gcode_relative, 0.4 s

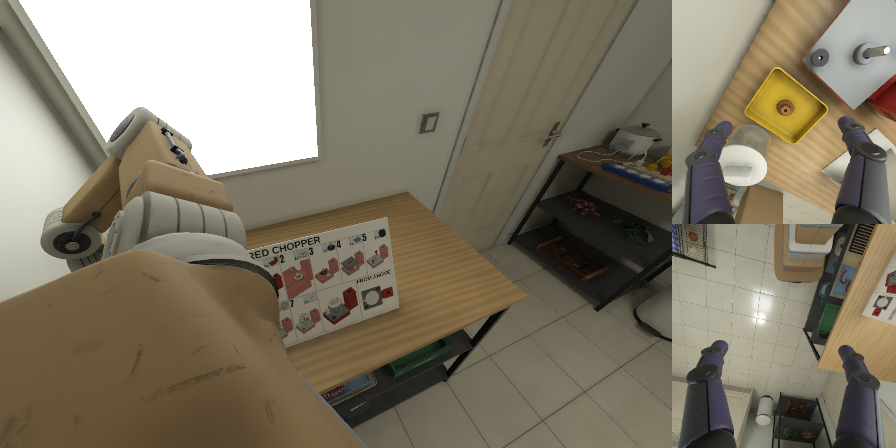R 408 -137 559, 0 0 -100, 0 100 0, 126, tips 0 -74 146, 0 74 147. L -150 573 135, 0 0 -100, 88 48 0, 126, tips 0 72 146, 0 -70 147. Base. Head 57 40. Camera 58 75 721, 41 64 -65, 84 -54 0

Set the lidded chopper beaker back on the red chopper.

T2 G91 G1 X-12.4 Y-67.7 Z12.4 A0.2 B0.2 C39.9 S124.8
